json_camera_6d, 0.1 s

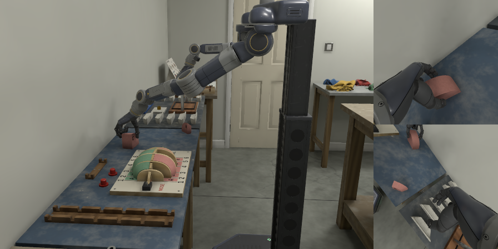R -1 -206 2006, 25 91 32, -93 32 -17, 47, tips 15 16 124, 24 77 125, 6 77 125, -10 40 66, -21 40 59. L -285 53 1677, 5 92 40, 97 6 -24, 69, tips 15 -5 125, 24 -89 126, 6 -89 126, -10 -40 66, -21 -39 60. Base. Camera 553, -1 -96 -27
{"right": {"position": [-0.001, -0.206, 2.006], "rotation": [0.261, 0.256, -0.931, -0.931, 0.321, -0.173], "gripper": 0.047, "thumb": [0.015, 0.016, 0.124], "index": [0.024, 0.077, 0.125], "middle": [0.006, 0.077, 0.125], "ring": [-0.010, 0.040, 0.066], "little": [-0.021, 0.040, 0.059]}, "left": {"position": [-0.285, 0.053, 1.677], "rotation": [0.243, -0.399, 0.884, 0.969, 0.055, -0.241], "gripper": 0.069, "thumb": [0.015, -0.005, 0.125], "index": [0.024, -0.089, 0.126], "middle": [0.006, -0.089, 0.126], "ring": [-0.010, -0.040, 0.066], "little": [-0.021, -0.039, 0.060]}, "base": [0.000, 0.000, 0.000]}

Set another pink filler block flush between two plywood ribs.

{"right": {"position": [-0.001, -0.206, 2.006], "rotation": [0.261, 0.257, -0.931, -0.931, 0.321, -0.173], "gripper": 0.047, "thumb": [0.015, 0.016, 0.124], "index": [0.024, 0.078, 0.125], "middle": [0.006, 0.077, 0.125], "ring": [-0.010, 0.041, 0.066], "little": [-0.021, 0.040, 0.059]}, "left": {"position": [-0.285, 0.053, 1.677], "rotation": [0.243, -0.399, 0.884, 0.969, 0.055, -0.241], "gripper": 0.061, "thumb": [0.015, -0.009, 0.125], "index": [0.024, -0.085, 0.126], "middle": [0.006, -0.084, 0.126], "ring": [-0.010, -0.040, 0.066], "little": [-0.021, -0.039, 0.060]}, "base": [0.000, 0.000, 0.000]}
